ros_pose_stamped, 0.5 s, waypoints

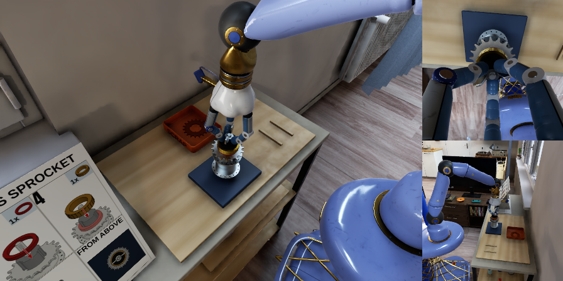R 487 82 170, 1 1 -100, -65 -76 -1, 14, tips 0 -15 146, 13 3 147, -14 8 147. Camera 311 477 635, 32 -58 -75, -86 -51 2
pose: {position: {x: 0.4866, y: 0.0823, z: 0.1702}, orientation: {x: -0.938, y: 0.347, z: -0.003, w: 0.004}}
gripper: {position: 0.0139}
thumb: {thumb_x: 0.0000, thumb_y: -0.0149, thumb_z: 0.1460}
index: {index_x: 0.0135, index_y: 0.0027, index_z: 0.1473}
middle: {middle_x: -0.0139, middle_y: 0.0083, middle_z: 0.1466}

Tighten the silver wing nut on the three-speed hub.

pose: {position: {x: 0.4851, y: 0.0836, z: 0.1700}, orientation: {x: -0.944, y: 0.329, z: -0.002, w: 0.004}}
gripper: {position: 0.0208}
thumb: {thumb_x: 0.0000, thumb_y: -0.0192, thumb_z: 0.1462}
index: {index_x: 0.0168, index_y: 0.0049, index_z: 0.1476}
middle: {middle_x: -0.0169, middle_y: 0.0101, middle_z: 0.1466}
